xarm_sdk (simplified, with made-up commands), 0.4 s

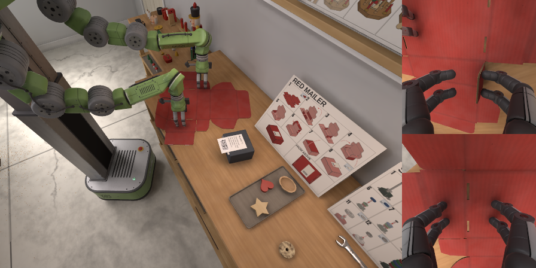R 549 -20 17, 2 1 -100, -2 100 0, 82, tips 18 -48 147, 18 49 147, -18 48 147, -18 -48 147. L 655 178 51, -1 -23 -97, 2 97 -23, 42, tips 18 28 132, 18 -30 131, -18 -30 130, -18 30 131. Base. Camera 700 -710 870, -4 56 -82, 100 3 -4
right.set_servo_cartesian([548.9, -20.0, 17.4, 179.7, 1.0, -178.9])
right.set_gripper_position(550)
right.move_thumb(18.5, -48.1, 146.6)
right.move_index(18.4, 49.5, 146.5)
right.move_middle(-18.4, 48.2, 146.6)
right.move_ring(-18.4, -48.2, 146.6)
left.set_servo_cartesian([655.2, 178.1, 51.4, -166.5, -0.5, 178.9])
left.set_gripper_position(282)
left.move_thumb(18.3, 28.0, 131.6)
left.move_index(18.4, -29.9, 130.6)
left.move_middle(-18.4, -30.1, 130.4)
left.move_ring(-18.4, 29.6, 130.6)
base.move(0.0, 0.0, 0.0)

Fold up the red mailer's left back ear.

right.set_servo_cartesian([544.8, -22.7, -3.0, 180.2, -0.1, -178.5])
right.set_gripper_position(445)
right.move_thumb(18.4, -47.8, 146.2)
right.move_index(18.4, 43.5, 148.5)
right.move_middle(-18.4, 48.8, 146.6)
right.move_ring(-18.4, -44.3, 148.2)
left.set_servo_cartesian([657.0, 131.7, 15.6, -171.9, 0.1, 178.9])
left.set_gripper_position(309)
left.move_thumb(18.3, 31.4, 133.2)
left.move_index(18.4, -30.1, 130.7)
left.move_middle(-18.4, -30.3, 130.5)
left.move_ring(-18.4, 29.9, 130.6)
